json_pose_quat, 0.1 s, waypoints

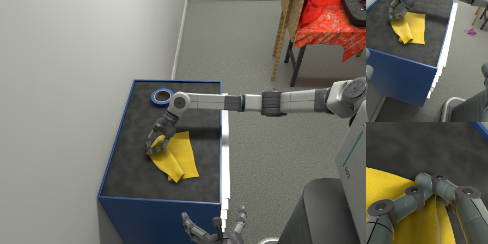R 723 -267 989, 49 56 -66, 84 -49 21, 0, tips 0 0 143, 12 -5 144, -12 14 146. L 469 96 1227, 17 -85 -50, -97 -23 6, 126, tips 0 75 145, 12 -74 147, -12 -74 147. Camera 481 412 1935, 10 -66 -74, -99 -9 -5
{"right": {"position": [0.723, -0.267, 0.989], "rotation": [0.116, -0.770, -0.489, -0.393], "gripper": 0.000, "thumb": [0.000, 0.000, 0.143], "index": [0.012, -0.005, 0.144], "middle": [-0.012, 0.014, 0.146]}, "left": {"position": [0.469, 0.096, 1.227], "rotation": [0.330, 0.689, -0.524, 0.377], "gripper": 0.126, "thumb": [0.000, 0.075, 0.145], "index": [0.012, -0.074, 0.147], "middle": [-0.012, -0.074, 0.147]}}

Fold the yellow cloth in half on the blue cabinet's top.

{"right": {"position": [0.685, -0.291, 1.039], "rotation": [0.036, -0.763, -0.468, -0.444], "thumb": [0.000, 0.027, 0.124], "index": [0.012, -0.024, 0.132], "middle": [-0.012, -0.012, 0.134]}, "left": {"position": [0.468, 0.095, 1.227], "rotation": [0.329, 0.689, -0.524, 0.378]}}
